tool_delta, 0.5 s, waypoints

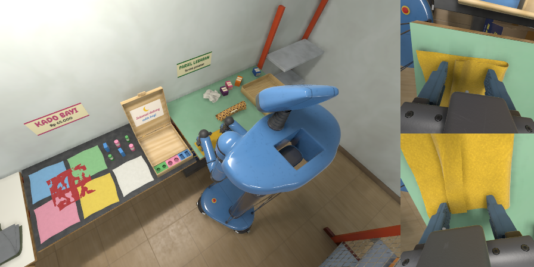R 280 1449 934, -4 100 7, -54 -9 84, 61. L 79 1449 803, -5 100 7, -54 -9 84, 61. Base. Camera 2323, 4 84 54, 100 -5 0

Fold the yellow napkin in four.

R500503492504500500482 L500507490505500500480 B500500500
